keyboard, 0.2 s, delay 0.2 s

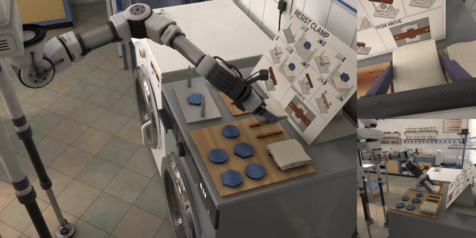R 263 746 905, 70 68 21, 29 1 -96, 95. Base. Camera 848, -1 65 76, 100 2 0

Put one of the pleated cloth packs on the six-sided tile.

> a39 r5 w25 x13
